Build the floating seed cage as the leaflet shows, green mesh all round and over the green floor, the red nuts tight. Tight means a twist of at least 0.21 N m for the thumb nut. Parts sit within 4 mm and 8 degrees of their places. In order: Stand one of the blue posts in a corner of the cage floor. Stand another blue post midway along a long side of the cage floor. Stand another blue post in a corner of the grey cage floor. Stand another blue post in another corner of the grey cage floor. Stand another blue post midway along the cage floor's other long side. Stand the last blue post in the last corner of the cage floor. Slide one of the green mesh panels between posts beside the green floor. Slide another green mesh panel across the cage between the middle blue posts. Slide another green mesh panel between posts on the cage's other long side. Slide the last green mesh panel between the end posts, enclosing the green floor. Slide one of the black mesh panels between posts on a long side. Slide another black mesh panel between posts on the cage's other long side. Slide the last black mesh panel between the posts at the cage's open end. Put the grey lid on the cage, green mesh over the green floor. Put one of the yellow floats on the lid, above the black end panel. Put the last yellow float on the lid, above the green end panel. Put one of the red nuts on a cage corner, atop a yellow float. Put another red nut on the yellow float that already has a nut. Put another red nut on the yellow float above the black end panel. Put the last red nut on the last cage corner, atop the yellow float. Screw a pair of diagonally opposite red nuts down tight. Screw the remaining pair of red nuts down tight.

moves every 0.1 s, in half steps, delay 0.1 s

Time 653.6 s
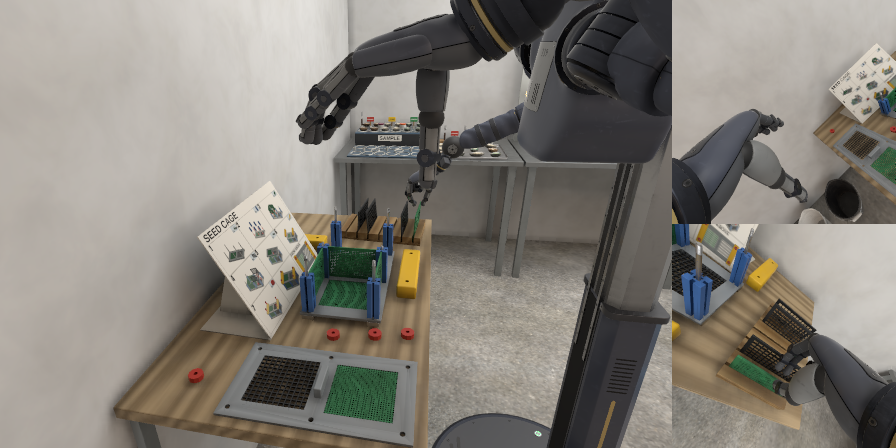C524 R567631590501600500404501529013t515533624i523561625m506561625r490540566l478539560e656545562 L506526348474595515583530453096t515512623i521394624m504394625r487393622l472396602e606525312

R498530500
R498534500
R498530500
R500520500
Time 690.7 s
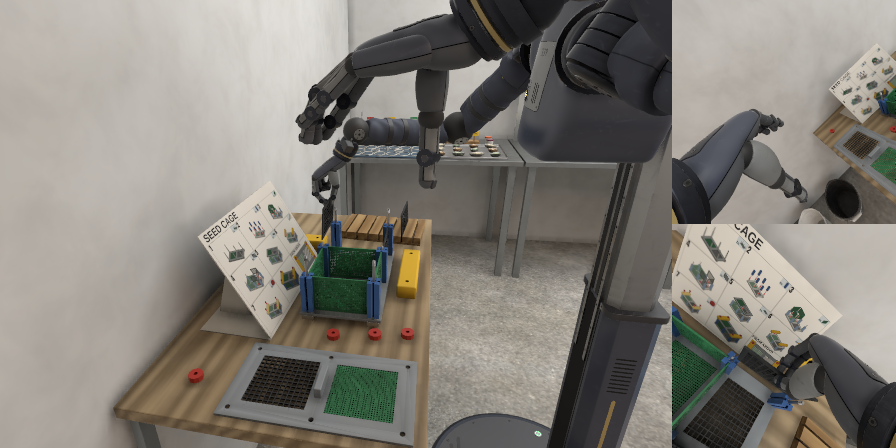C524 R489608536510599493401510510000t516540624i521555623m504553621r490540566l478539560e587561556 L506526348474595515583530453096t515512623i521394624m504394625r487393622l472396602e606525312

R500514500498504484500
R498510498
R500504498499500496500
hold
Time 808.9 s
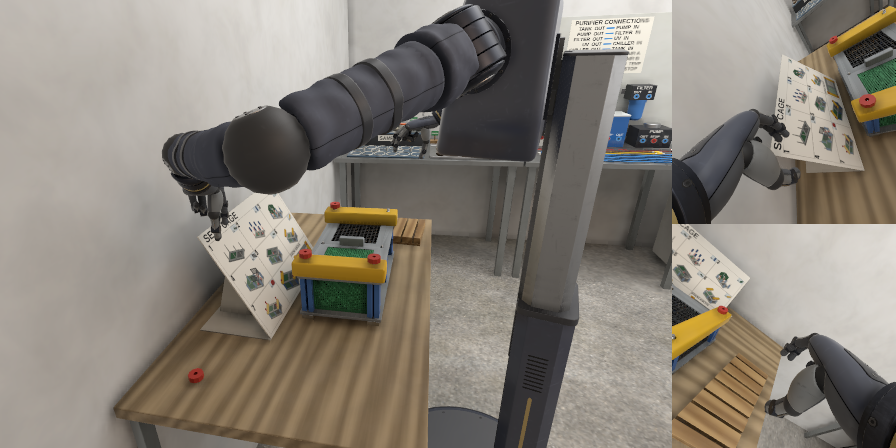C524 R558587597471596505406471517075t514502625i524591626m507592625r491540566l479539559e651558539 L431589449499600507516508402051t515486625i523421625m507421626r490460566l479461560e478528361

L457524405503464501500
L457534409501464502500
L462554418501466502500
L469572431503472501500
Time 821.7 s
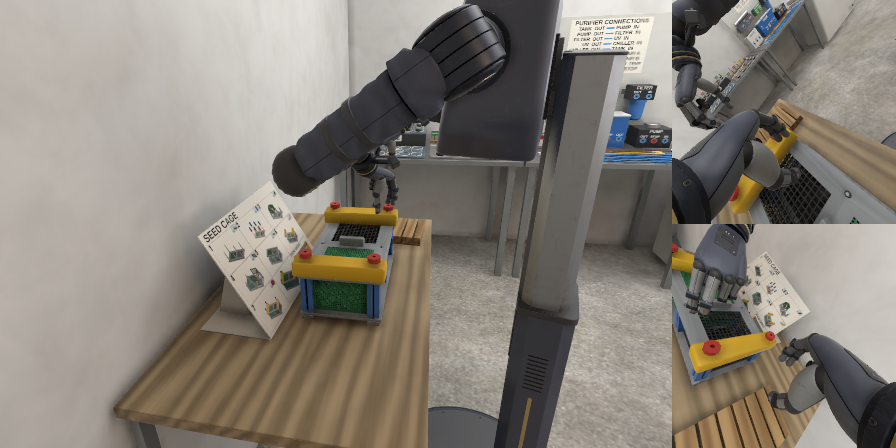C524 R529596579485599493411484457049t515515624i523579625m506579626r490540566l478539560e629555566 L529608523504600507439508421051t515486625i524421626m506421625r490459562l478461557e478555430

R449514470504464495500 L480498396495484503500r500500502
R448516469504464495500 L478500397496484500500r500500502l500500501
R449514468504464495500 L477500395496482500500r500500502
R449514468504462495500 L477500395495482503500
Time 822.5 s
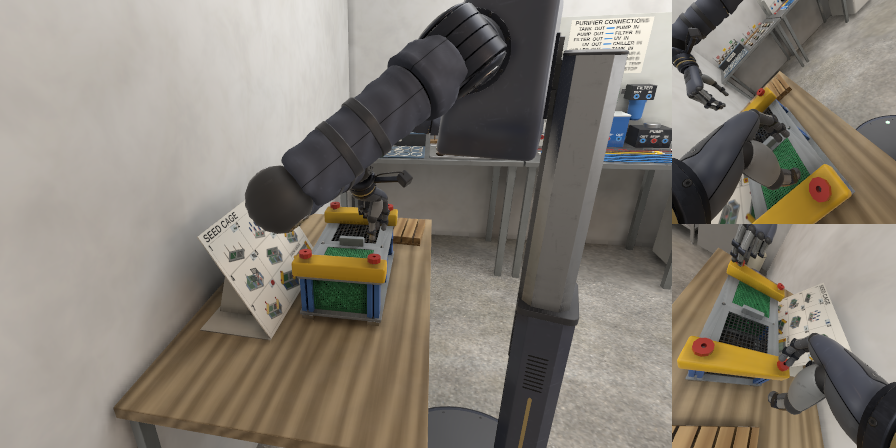C524 R507603566497600496447495415050t515515624i523579625m506579626r490540566l478539560e594560571 L519607477500600502463502407051t515486625i524421626m506421625r490460566l478461559e477550382

R446522465505466497500 L490518451
R451528471504476498500 L494514476
R461528477503488501500 L497506495497500499500
R480516488503496501500 L501500502
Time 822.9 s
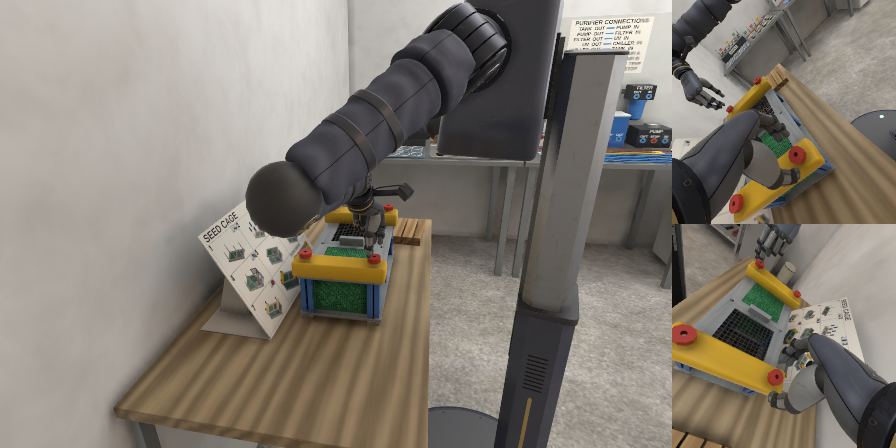C524 R496608559500600500469500405050t515515624i523579625m506579626r490540566l478539560e576561568 L516610465500600501466501406051t515486625i524421626m506421625r490460566l478461559e481545369

hold
R502500499500500500500
R502500499
hold
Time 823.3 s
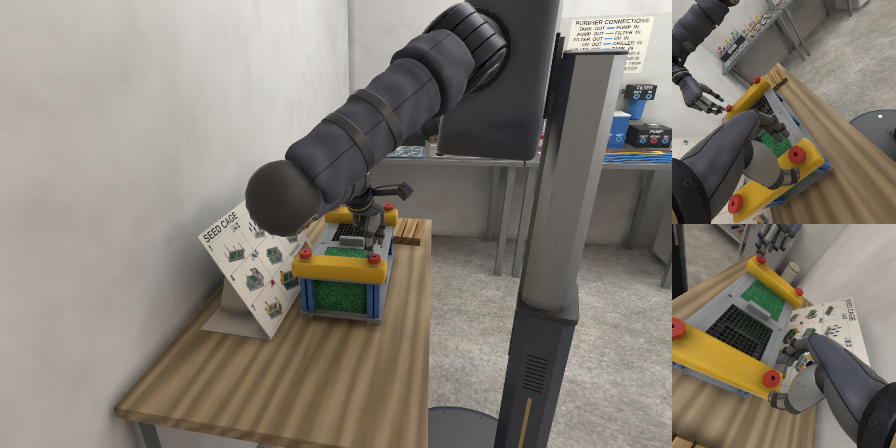C524 R494610558500600501471501404050t515515624i523579625m506579626r490540566l478539560e573562567 L517610465500600500466500406051t515486625i524421626m506421625r490460566l478461559e480545370

hold
hold
hold
hold
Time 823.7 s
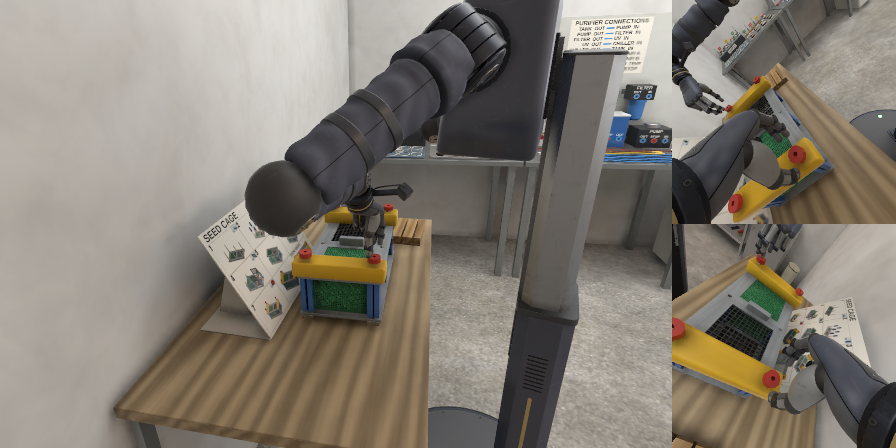C524 R493610557501600501471501404050t515515624i523579625m506579626r490540566l478539560e573562567 L516610465500600500466500406051t515486625i524421626m506421625r490460566l478461559e480545370

hold
R500516500t500505500i500495500m500495500 L500516500t500495500i500505500m500505500
R500530500498500501500 L501530502
R500536500t500505500i500495500m500494500 L503534501t500495500i500505500m500505500
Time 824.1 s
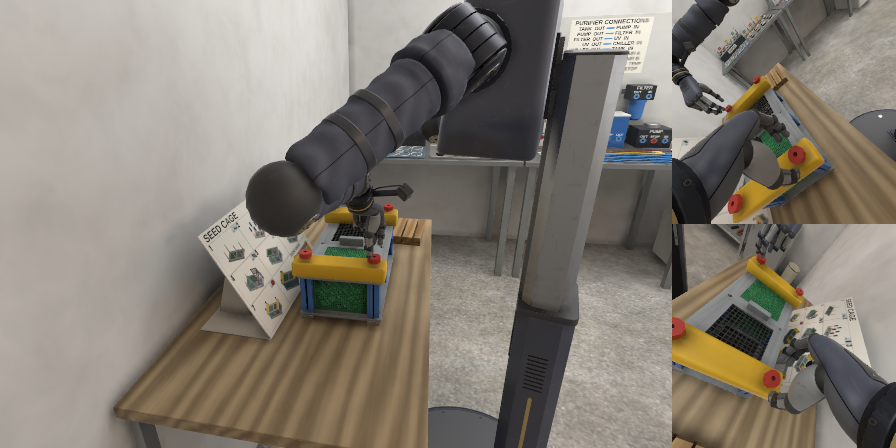C524 R494611558500600501471501404048t515515624i523578625m506578626r490540566l478539560e573562566 L517611465500600500466500406049t515485625i524422626m506422625r490460566l478461559e481546370

R501532502t500504500i500496500m500494500 L503530501t500495500i500506500m500505500
R502520499t500504500i500496500m500494500 L501518502t500495500i500506500m500505500
Rt500504500i500496500m500494500 L500506500501500502500t500495500i500506500m500505500
R500500500t500504500i500496500m500494500 Lt500494500i500506500m500505500
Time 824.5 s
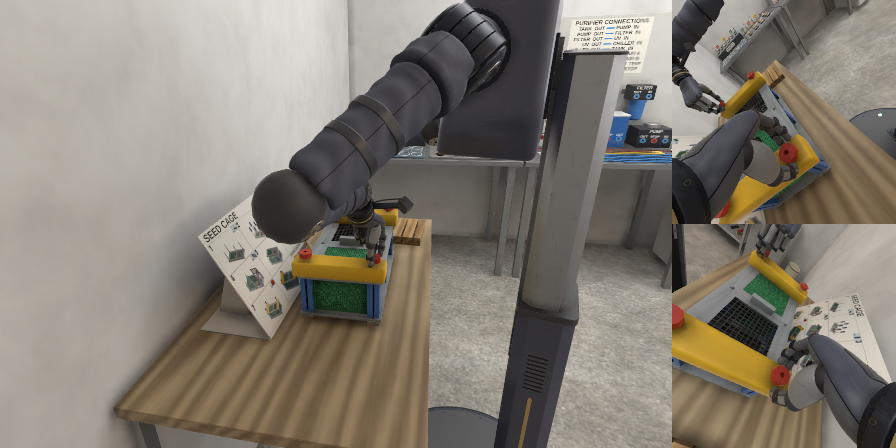C524 R494618558500600500471500404034t515521624i523572625m506570626r490540566l478539560e573564565 L517617466500600500466500406034t515479625i524430626m506429625r490460566l478461559e482548371

Rt500504500i500496500m500494500 Lt500494500i500506500m500505500
Rt500504500i500496500m500497499 Lt500499500i500506500m500505500
Rt500502500i500496500m500500499 Lt500500499i500501499m500505500
Rt500499500i500498500 Lt500495499i499503499m500501500
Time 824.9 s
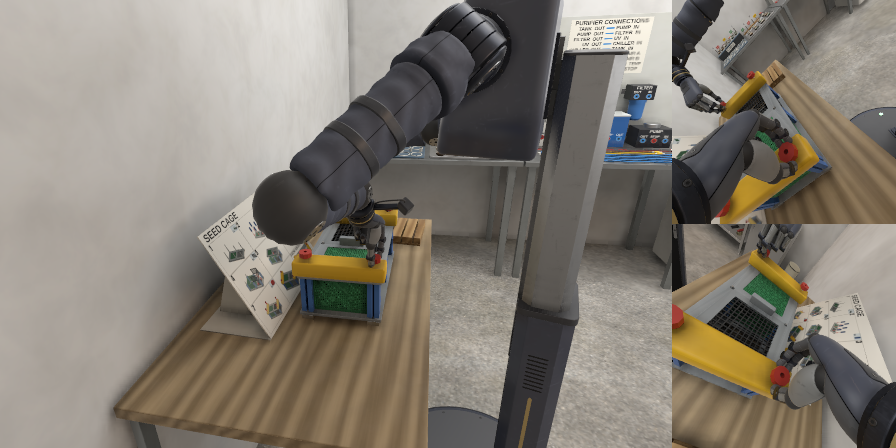C524 R494618557500600500471500404026t515525625i523567625m506565626r490540566l478539560e573564565 L517618465500600500466500406026t515476625i524435626m506435626r490460566l478461559e482549371

R501500502500504500500t500505499i500499500m500495499l500500499 L500500500500506500500t501489498i499505499m500501499r500500499
R500500500500524500500t500509498i500497499m500493498r500500497l501500497 L500500500500538500500t501485497i499507499m500503498r500500497l501500497
R500500500500546500500 L500500500500570500500t501488497
R501500502500556500500t501509498i499497499r500500497l501501497 L501500502500586500500i499507498r500500497e430442586
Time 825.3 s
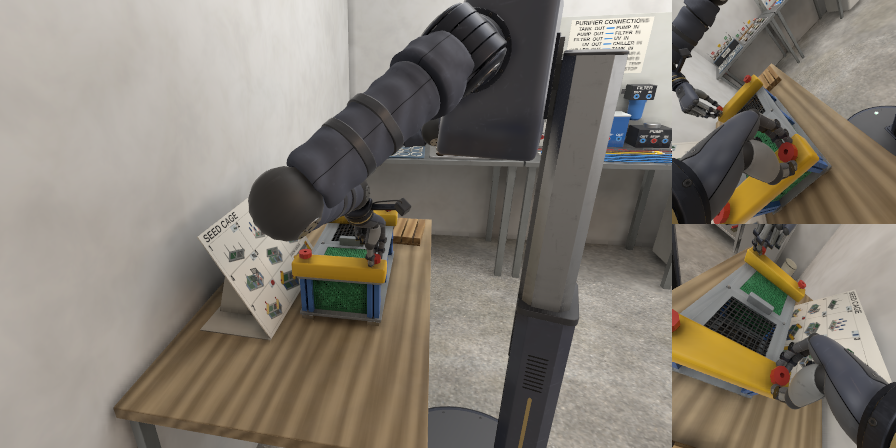C524 R493618557500600500464500407025t515526624i524566625m506564625r490540565l478539559e575564565 L517618465500600500455500411024t515474625i524435626m506435625r490460565l479461559e479546373

R501500502500558500500t502509498r500500497l501500497 L501500502498590501500i499508498r500500497l500500498
R501500502501560502500t502509498i499497499l501500498 L500500500498594501500t501486497m500505498l500500498
R502500499501564502500i500496499m500494498r500500497l500500498 L500500500500600500500t500486497i499509497r500500497l500499498
R502500499500568500500t501509498l500500498 L500500500500604500500r500500497l501499498
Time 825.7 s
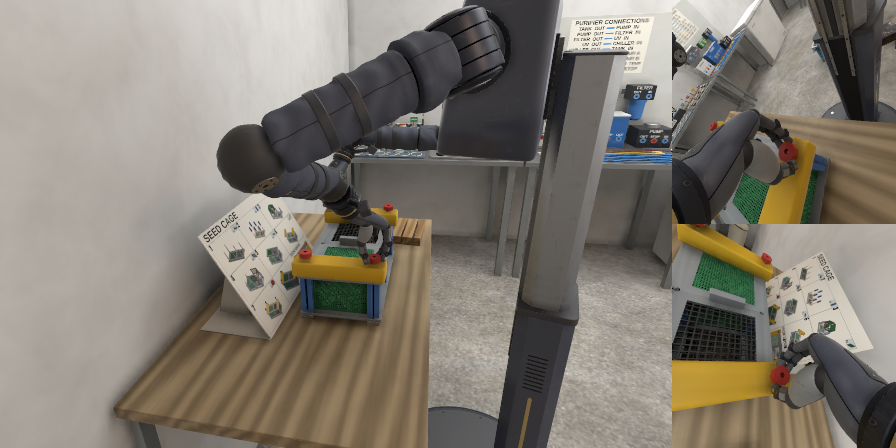C524 R494618558500600500428500431024t515527624i523566625m506565625r490540561l479539555e586568563 L517618465499600500409499458024t516474624i524435626m507436625r491460561l479460555e467537391

R500500500500568500500t501510498r500501497l500500498 L500500500498606501500l500499498e491498608
R500500500500568500500t502511498i499495499m500493498l500501498e533528463 L498500501498606501500r499499498l500499498
R500500500500570500500r500501498 L498500501498606501500
R499500498500570500500r500501498l500501499 L500500500498606501500
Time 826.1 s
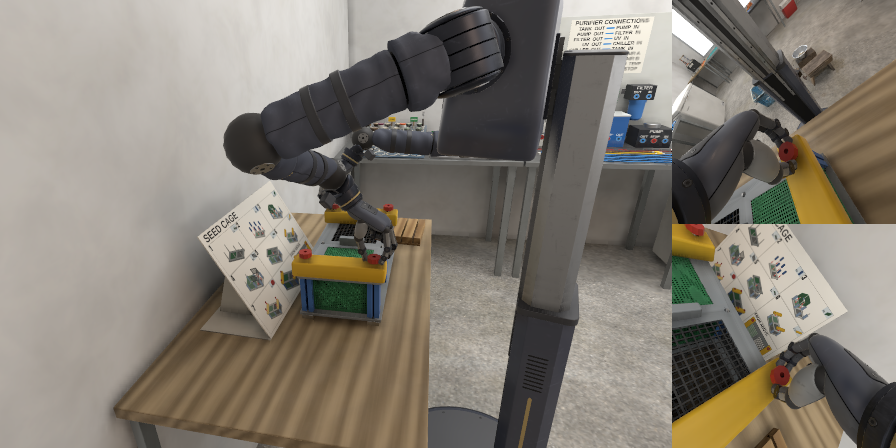C524 R494618558500600500403500475023t515527624i524566625m506565626r490541558l479540553e595573558 L517618465500600501406500534023t515474625i524435626m507436625r490460558l479459553e465536413

R499500498500568500500l500501499 L498500501501608502500r500499499l500499499e518488603
R499500498500568500500 L498500501501608502500
R499502498500568500500t502512497r499502499 L499500503499606503500e528510571
R499502498500570500500 L499500503499606503500m499506498r500498499e529516555
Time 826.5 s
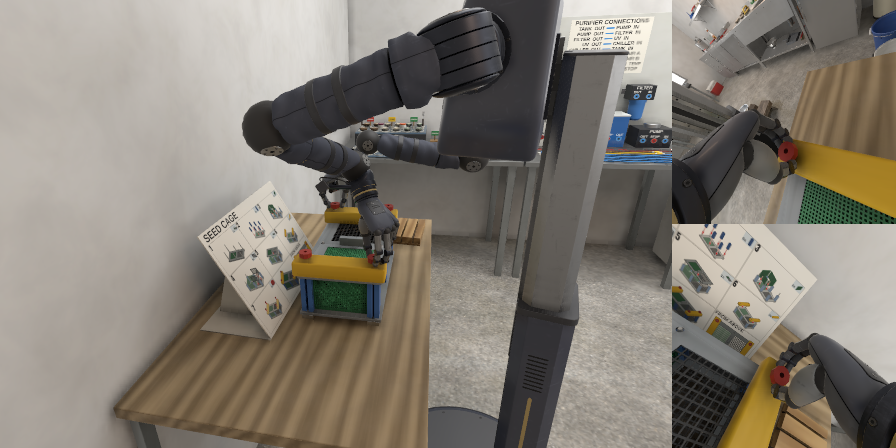C524 R494618558499600500404500527023t515526625i524566625m506564626r490542556l478541551e596581545 L517618465500600501460500592023t515473625i524435626m507435625r490459557l478458551e468534435

R499500498499570498500 L499500503501606502500
R499502498499568498500e462514448 L499500503501606502500
R499502498501568497500e462502484 L499500503500606500500e521488545
R499502498501568497500e458496506 L499500503500606500500e515508519
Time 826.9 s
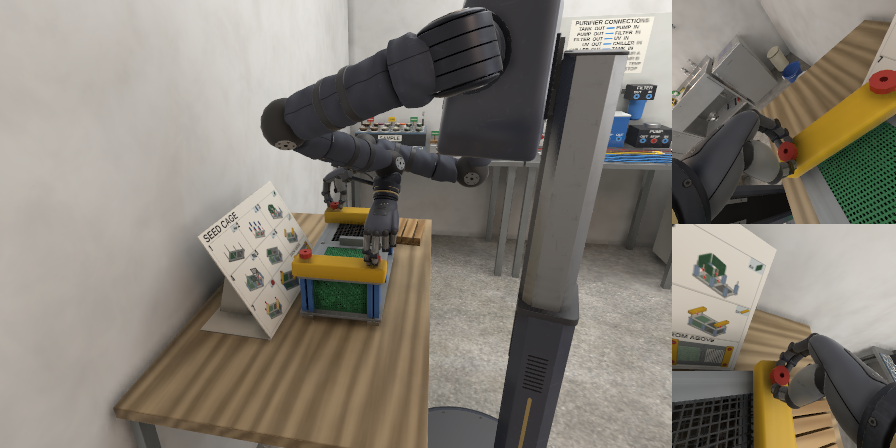C524 R494618558499600499430500571023t515526624i524566625m506564626r490543556l478541551e590586530 L517618465500600500538500593023t514473625i524435626m506435625r490457556l478458551e474534447

R497502499499568498500e451492514 L499500503501604502500e509514504
R497500499500558500500e455490514 L501500502503588501500
R497500499500532500500 L502500504502548499500
L502500504500514500500t502489497i498508498m500505498
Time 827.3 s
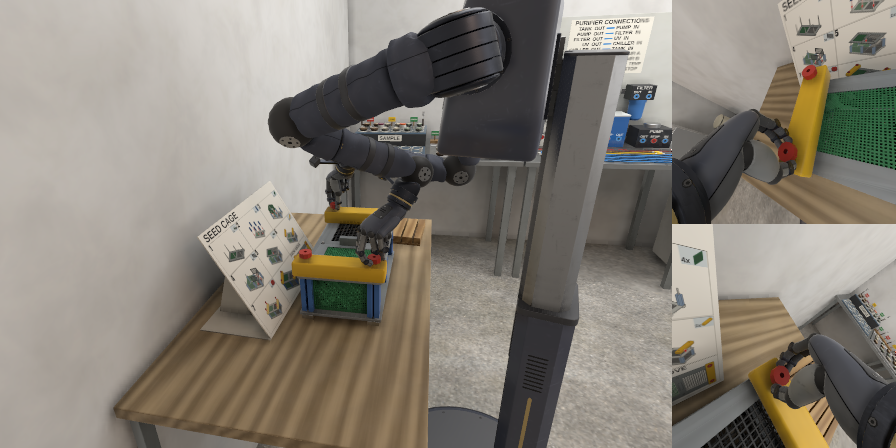C524 R494618558499600500472500596023t515527624i524566625m506564626r490543556l478541551e581585532 L517618465500600500591500542023t514473625i524435626m506435625r490457556l478458551e476535451

Lt503488497i498509498
Lt503487497m500506498
Rt502507498i500497499m500495498 Lt502492499i500506499m500504499
R497500499500496500500t500501500i500499500m500499500 L502500504502494499500t500499500i500501500m500501500
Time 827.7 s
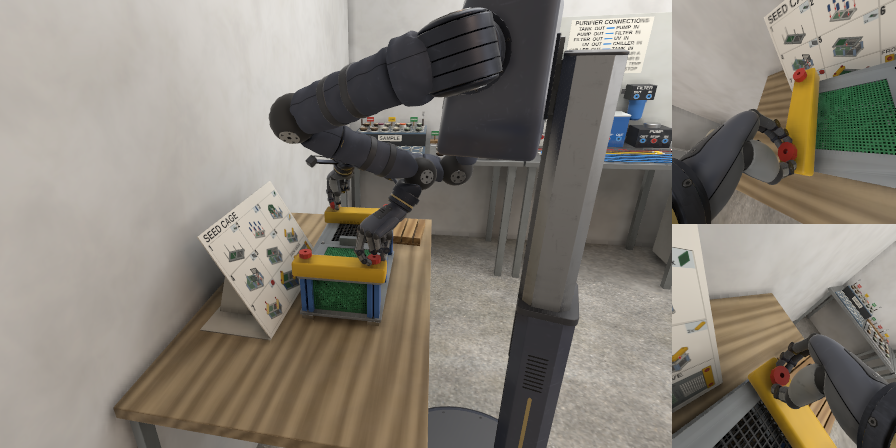C524 R494618558500600500476500597023t515526624i524566625m506564626r490543556l478541551e580585532 L517618465499600500594501535024t514473625i524435626m506435625r490457556l478458551e477534452

R497500499500492500500t500499500i500501500m500501500 L502500504502490499500t500501500i500499500m500499500e498514488
R499502498500488500500t500498500i500503500m500503500 L502500504502488499500t500502500i500498500m500498500
R500502500499474498500t500497500i500504500m500504500 L501502502502474499500t501504499i500497499m500497499
R498500501499440498500t500495500i500506500m500508500r500499501l500499501e546486555 L501502502500442500500t501506499i500493499m500494499r500501501l500501501
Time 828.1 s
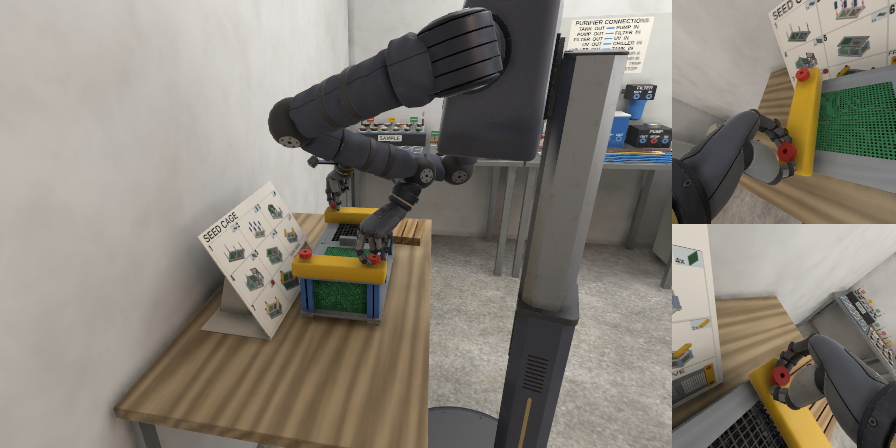C524 R494618557500600500468500595028t514524624i524568625m506567626r490543556l478541551e581585533 L517618465499600500591500542028t514476625i524433626m506433626r490457556l478458551e476535450

R498500501500410500500t500497500i500504500m500508499r500499502l501498503 L500500500499416498500t501504500m500494500r500501502l500500503
R503500501498400501500m500505499r500498506l501498505 L500500500499406498500i500497500m500496500r500502506l500501504
R503500501498398501500m500501500r500499504l501499503 L500500500500406500500r500501504l501502506
R500500500498398501500t501500500m500499500r501497504l500500502 L501500497500406500500t500499500l501502504
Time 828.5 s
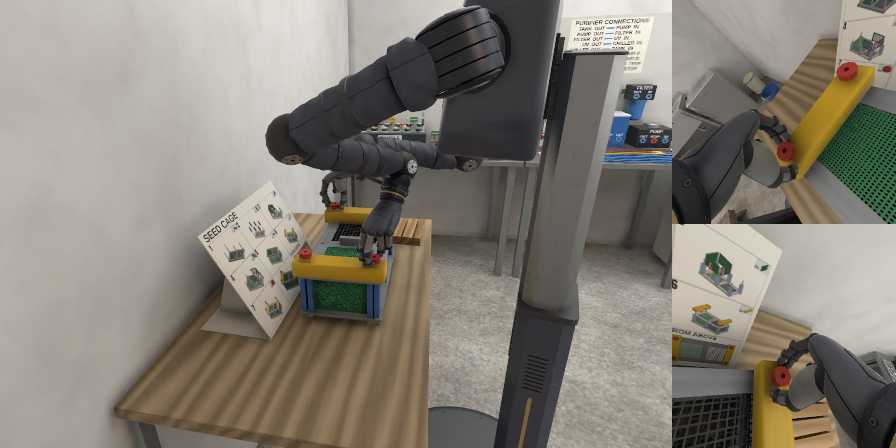C524 R494618558501600500417500556038t514521624i524572625m506575625r490541560l479539555e593580547 L517618466500600500549500587039t515480624i524427626m506427625r490459560l478459555e475542443

R499498498498398501500r500498504l500500502 L499500498502408499500m500501500r500502503l500500502
R500498500498402501500m500499500r500499503 L497502499502412499500r500502503l500500502
R501498502498408501500r500500502 L497502499502414499500r500501503
R499498503498410501500l501500502e464438557 L500500500500416500500
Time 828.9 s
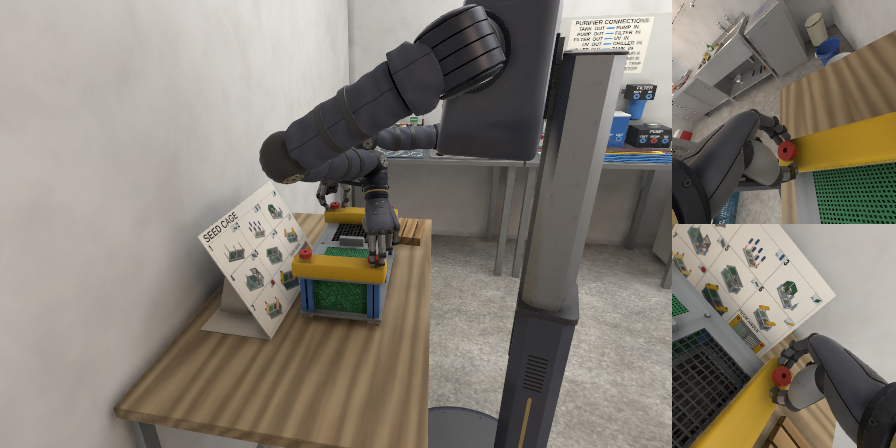C524 R494618557501600501401501485037t515521624i524573625m506573625r490539564l478539557e596566567 L517618466500600500482500598037t515480624i524427626m506427625r490461564l478460559e474548432

R499498503498410501500r500501501e449440549 L502500499500418500500r500499501l501501501
R500498504498406501500r500501501 L500500500502416499500r500499501
R499498503498402501500r500501501l500500501 L499500498502412499500r500499501
R498498496498398501500 L499500498502408499500
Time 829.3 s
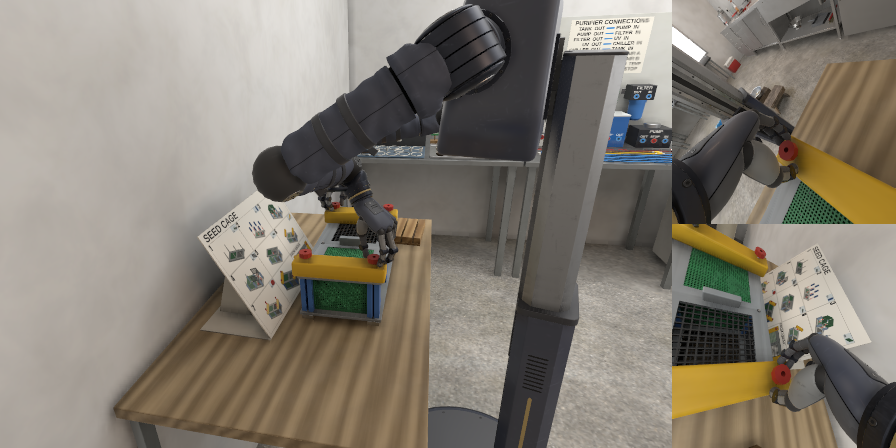C524 R494618558500600501434501425037t515521624i524573625m506573625r490540566l479539559e586555576 L517618466499600500426499568037t515480624i524427626m506427625r490460565l479461560e473551418

R498498496500398500500 L499500498502406499500
R499498498500398500500 L499500498500406500500
R500498500500398500500 L501500497500408500500
R500498500502398499500 L502500499502408499500
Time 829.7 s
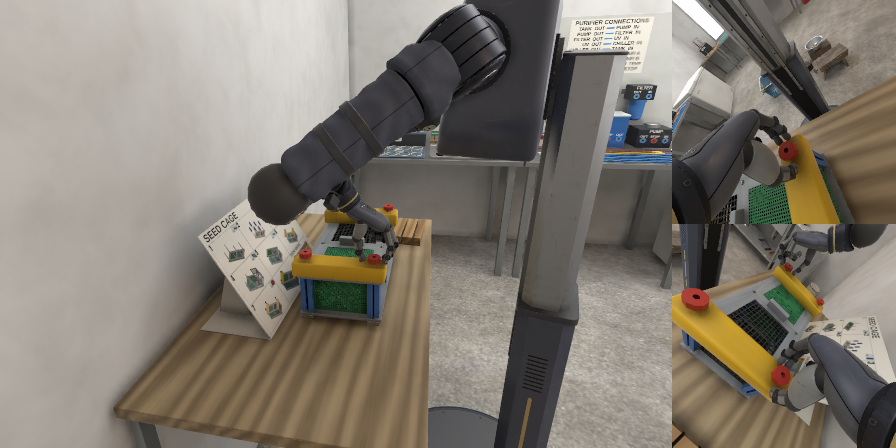C524 R494618557499600500505500400037t515521624i524573625m506573625r490540566l479539559e567553572 L517618466500600500400500503037t515480624i524427626m506427625r490460566l479461560e475553398

R500498500502398499500 L500500500502406499500
R500500500502398499500e420470463 L501500497500406500500
R501500502502398499500 L502500499501408502500
R501498502504398498500 L503500501503408501500
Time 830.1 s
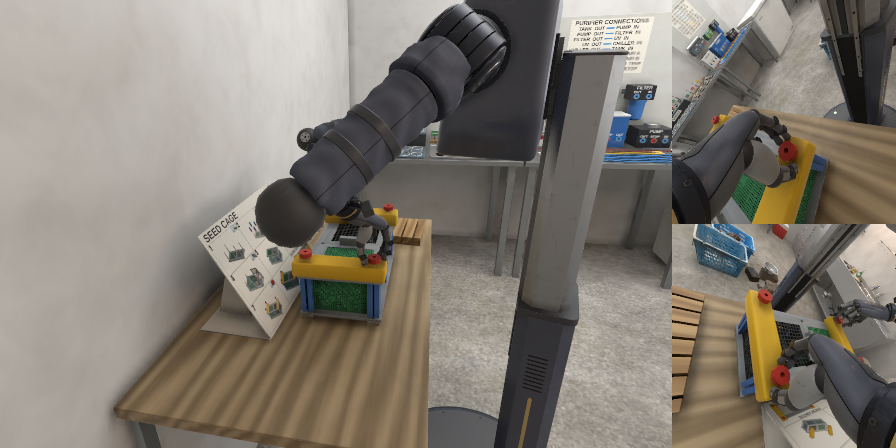C524 R493618557499600499573500431037t515521624i524573625m506573625r490540566l479539559e548548564 L517618465500600499423499437037t515480624i524427626m506427625r490460566l479461560e481554379

R500500500502400499500e467478484 L503500501503410501500
R500500500502432499500 L503498501500438500500
R501500502502474499500 L503498501500474500500
L501500502501496502500
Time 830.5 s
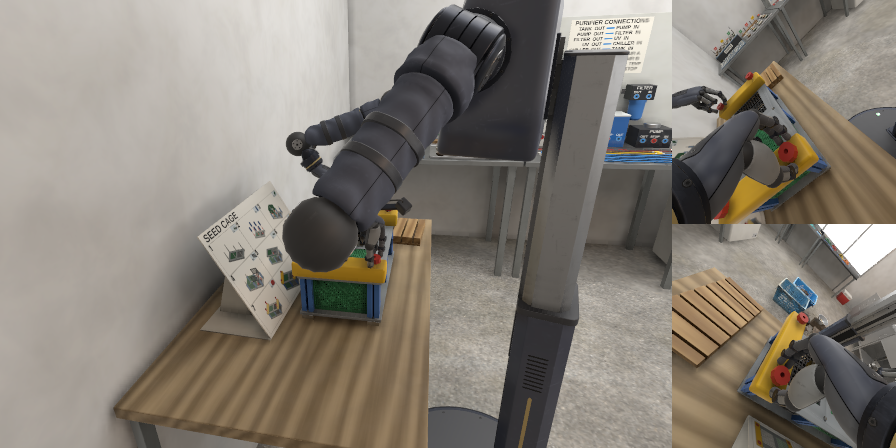C524 R494618557500600500599500484037t515521624i524573625m506573625r490540566l479539559e541544560 L517618465500600500466500406037t515480624i524427626m506427625r490460566l479461560e491556367

hold
R500500500
hold
hold
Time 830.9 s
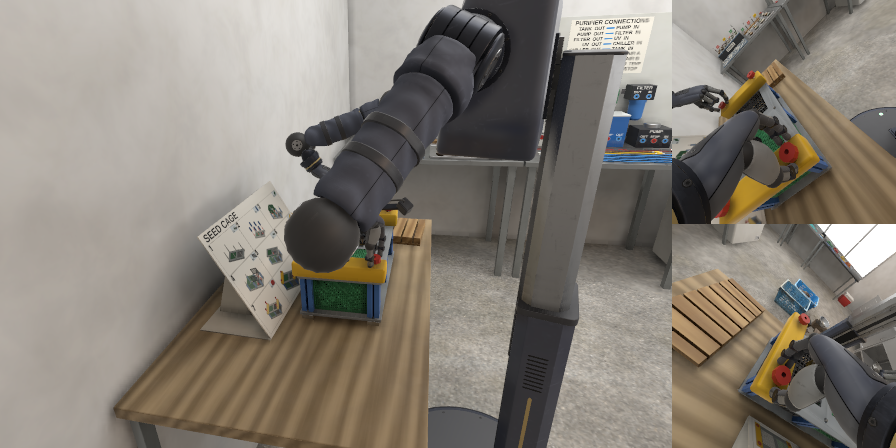C524 R494618558500600500599500484037t515521624i524573625m506573625r490540566l479539559e541544560 L517618466500600500466500406037t515480624i524427626m506427625r490460566l479461560e492557366

hold
hold
R501500502
hold
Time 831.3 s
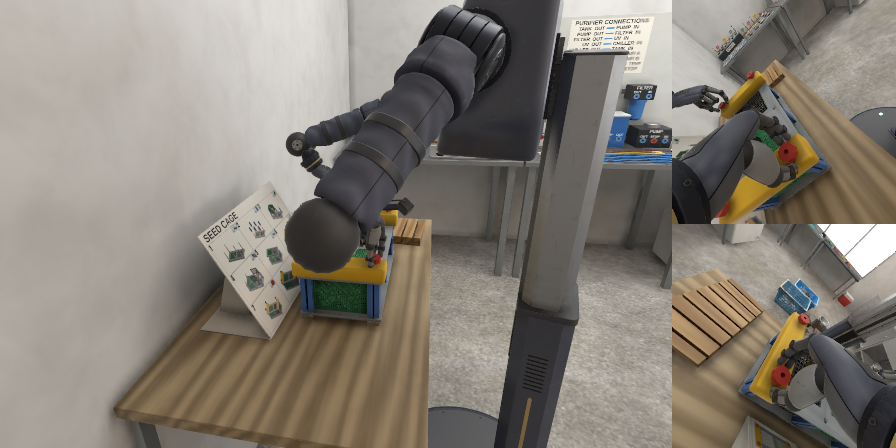C524 R494618558500600500599500484037t515521624i524573625m506573625r490540566l479539559e541544560 L517618465500600500466500406037t515480624i524427626m506427625r490460566l479461560e492557366

L500500500
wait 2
Rt500505500i500495500m500495500 Lt500495500i500506500m501504500
hold
Rt500505500i500495500m500495500 Lt500495500i500506500m500504500
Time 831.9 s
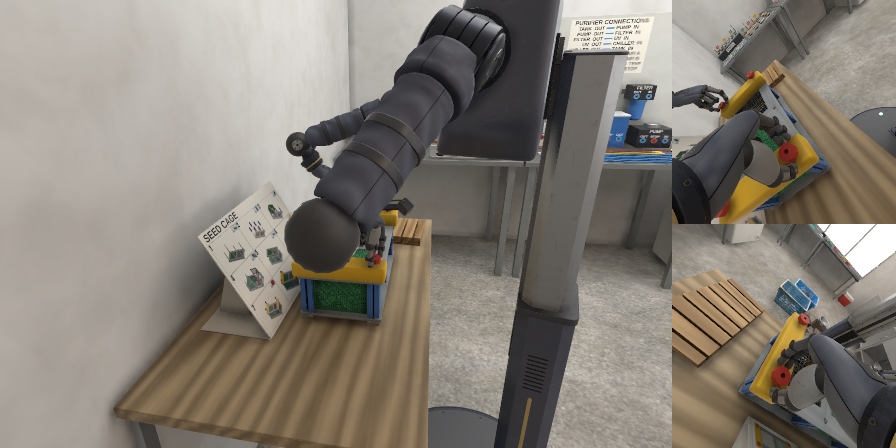C524 R494618558500600500599500484035t515522624i524571625m506572625r490540566l479539559e541544561 L517618466500600500466500406035t515478624i524429626m506428625r490460566l479461560e492557367

Rt500505500i500495500m500495500 Lt500501500i500506500m500504500
Ri500495500m500495500 Lt500501500i500506500m500504501
Rt500501500i500499500m500499500 Li500501500m500504501
Rt500505498i499499499m500498498 Lm500505500
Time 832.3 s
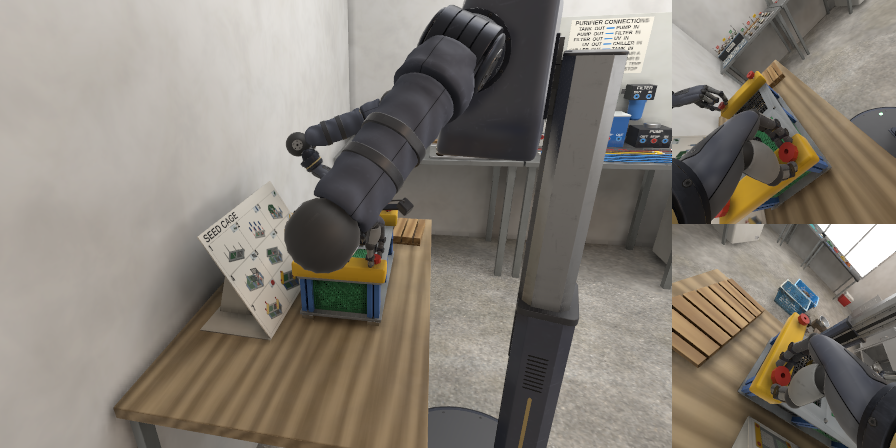C524 R494618558500600500599500484025t515526625i524566626m506567626r490540566l479539559e541544561 L517618466500600500466500406028t515477625i524435626m507434625r490460566l479461560e492557367

Rt500510497i499497499m500496498r500500497l500500498 Lm500506499
Rt501513497i499495499m500494498l501500497 Lt501496499i499504499m500502499
Rr500500497 Lt501492498i499506498m500504498r500500499l500500498
Rr500500497l501501497 Lt501488497i499508498m499506497r500500497l500500497
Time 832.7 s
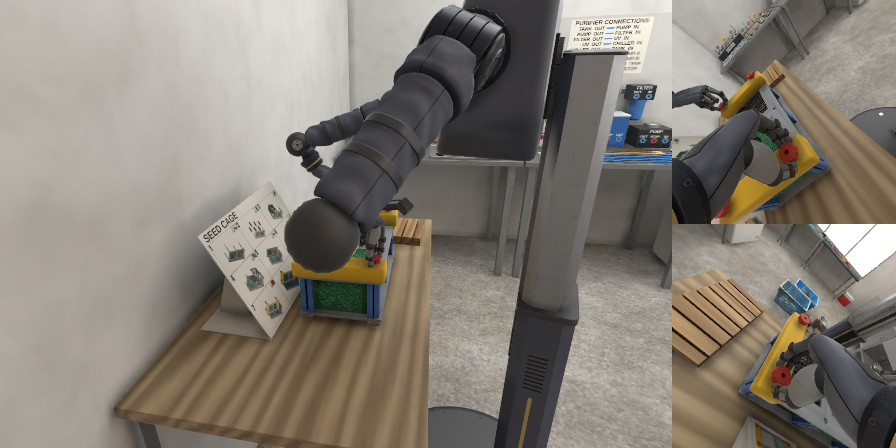C524 R494618558500600500599500484024t515527624i524566625m507567625r490540564l479539558e541544561 L517618466500600500466500406026t515477625i524435626m507437626r490460566l479461560e492557367

Rr500500497 Lt501490499i499506499m499505498l501500497
Rr500500497l500500498 Lt501492499r500500497l501500497
Rr500500497l500500498 Lr500500497
Ll500500498
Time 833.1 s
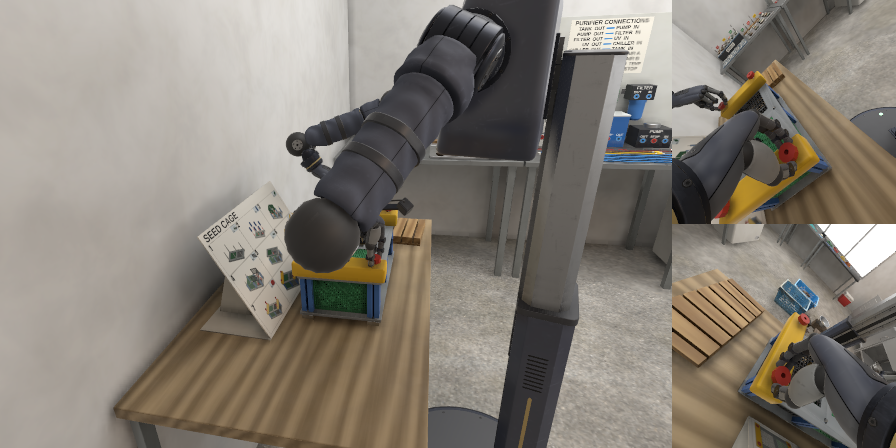C524 R494618558500600500599500484024t515527624i524565625m507566625r490540560l479540555e541544561 L517618466500600500466500406024t514476624i524436626m506437625r490460563l479461557e492557367

Rr500501498l500501498 Lr500500497l500500498
R502500499500516500500 L500500500500512500500
R502500499500558500500 L500500500500544500500r499499497l500499498e467486524
R500500500500592500500r499501499l500501499 L500500500500572500500
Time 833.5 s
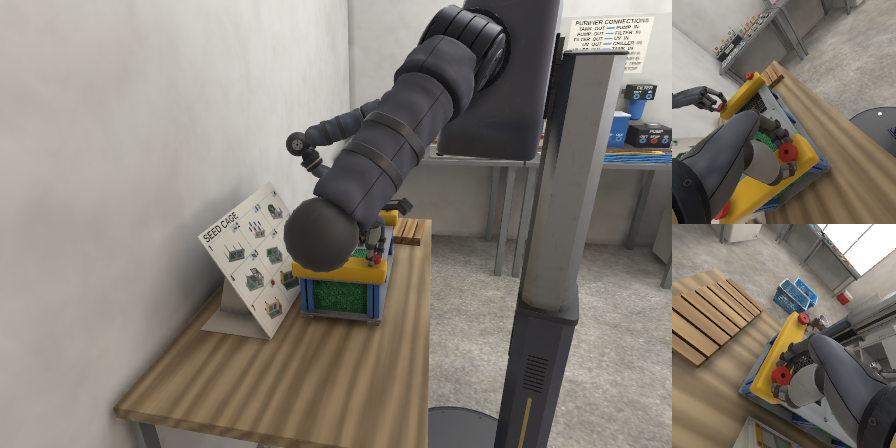C524 R494618558500600500598500479024t515527624i524565625m507566625r491541558l479541552e541544561 L517618466500600500463500407024t515476624i524436626m506437625r491460559l479461554e491556367

R500500500498604501500e541510531 L499500498500582500500t500490498i499507498l500499498
R500500500498604501500 L499500498498584501500t499489498i499508498m500505498r500499499l500499499
R500500500500604500500t501511497r500501499 L500500500498586501500l500499499
R500500500500606500500 L499500498500586500500t499489497r500499499l500499499
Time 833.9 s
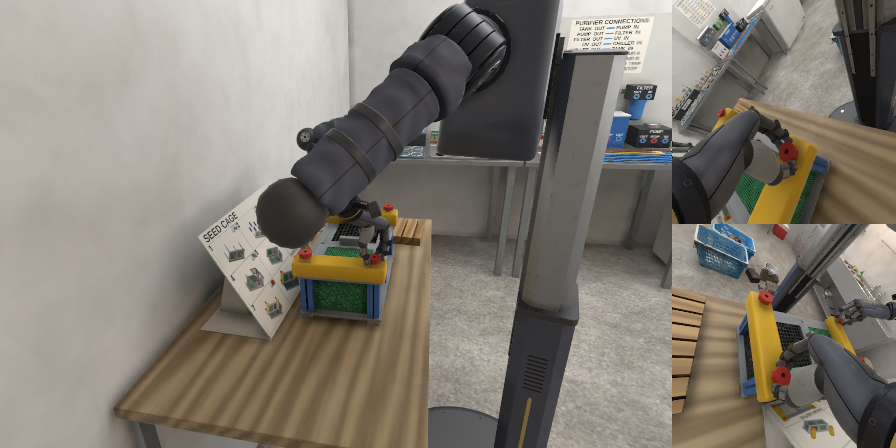C524 R494618558500600500558500419024t515527624i524565625m507567625r490542557l478542551e549546566 L517618466499600500418500442024t515475624i524436626m506437625r490459557l478459552e481553379

R500500500500606500500e599518543 L499500498500584500500r500499499
R500500500500606500500 L498500501498584501500i499508497r500499499
R500500500501606502500 L498500501498584501500
R501500502501602502500 L498500501498582501500
